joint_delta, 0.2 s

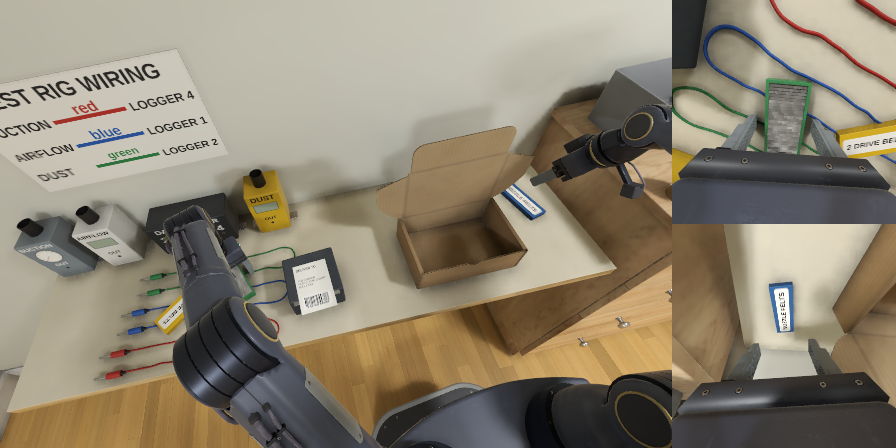R joints 11 10 -6 97 -7 42 -25, 507 -367 128, 46 6 -88, -12 99 0, 69. L joints 13 45 -10 57 -12 72 1, 580 411 18, 0 -1 -100, -29 96 -1, 78. Torso joints 379. Base. Camera 160 212 692, 58 -11 -81, -31 -94 -10

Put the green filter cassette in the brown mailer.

L501501500502500496500500 B500500500
